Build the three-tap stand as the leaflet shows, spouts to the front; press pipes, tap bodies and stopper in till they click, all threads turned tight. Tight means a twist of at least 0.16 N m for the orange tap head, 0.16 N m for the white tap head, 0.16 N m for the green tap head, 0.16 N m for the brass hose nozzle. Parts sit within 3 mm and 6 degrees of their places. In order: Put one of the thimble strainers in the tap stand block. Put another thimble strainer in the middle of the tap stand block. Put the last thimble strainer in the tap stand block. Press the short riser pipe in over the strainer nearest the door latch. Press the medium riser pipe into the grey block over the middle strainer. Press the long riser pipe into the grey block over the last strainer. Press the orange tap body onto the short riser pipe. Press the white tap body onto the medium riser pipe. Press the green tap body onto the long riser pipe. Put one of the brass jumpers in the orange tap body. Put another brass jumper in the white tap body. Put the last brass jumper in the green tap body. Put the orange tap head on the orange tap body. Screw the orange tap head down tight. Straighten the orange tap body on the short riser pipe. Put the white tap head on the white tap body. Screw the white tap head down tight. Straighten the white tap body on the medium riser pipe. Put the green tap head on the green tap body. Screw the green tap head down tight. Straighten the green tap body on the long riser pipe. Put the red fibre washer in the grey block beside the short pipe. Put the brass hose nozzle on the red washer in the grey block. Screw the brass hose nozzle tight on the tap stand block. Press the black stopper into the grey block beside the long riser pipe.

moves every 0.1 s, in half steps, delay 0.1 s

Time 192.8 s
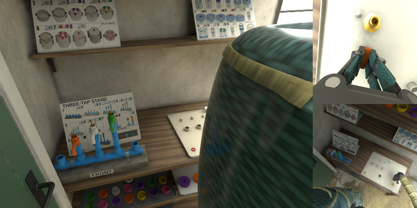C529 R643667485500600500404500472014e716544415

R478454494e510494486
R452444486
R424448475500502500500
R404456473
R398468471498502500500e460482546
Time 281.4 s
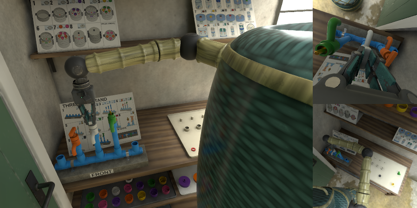C529 R423605410500600499400500497014e536538449

R500514500502606500500e502494500
R500514502502604500500e502494500
R500510502500578500500e500498500
R500504502500536500518
R500502500
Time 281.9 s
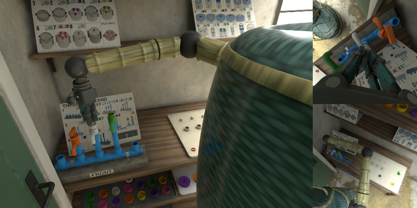C529 R422605410500600499424500565014e536536449

R500500500
hold
hold
hold
hold
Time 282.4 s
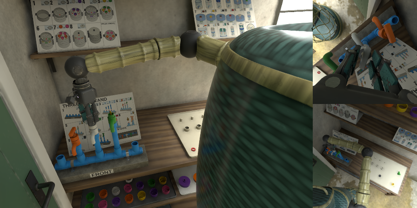C529 R422605410500600500424500565032e537536449

hold
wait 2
R500478500500490500508
R500458500500472500500e500480498
R502466498500442500500e502490500
R502490498500416500500e502508502
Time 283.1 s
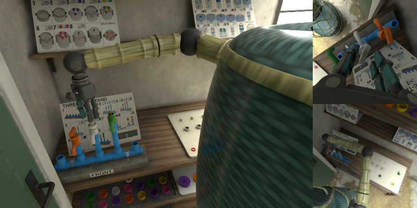C529 R422599410500600500415500553040e537533448

R500500500500404500500e500514502
R498502502500400500500e496514500
R498500500500400500500e498512500
R500500498500400500500e498510500
R502500498500400500500e502508502
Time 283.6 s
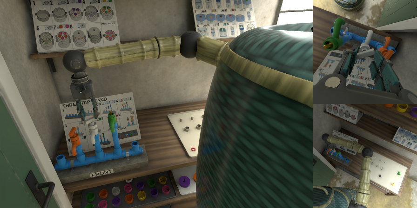C529 R422599410500600500406500465040e537536449

R500500500500400500500e502512502
R500500500500400500500e498510500
R500500498500400500500e500506500
R500500498500400502500e502506502
R500500500500400500500e498508500
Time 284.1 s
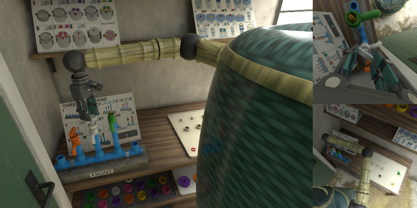C529 R423599410500600500483500401040e537539449

R500500500500402500500e498510500
R500500500500402500500e500506500
R500500500500400500500e500506500
R500514500500418500500
R500536500500446502500e500520502
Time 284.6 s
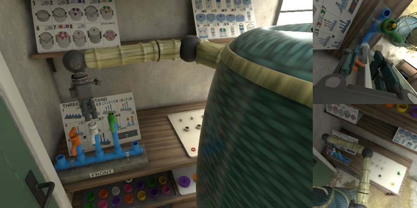C529 R423600410500600500566500425040e537541449

R500536500500472500500e502522502
R500516500500490500500e498514500
hold
R502500498500500500460
hold
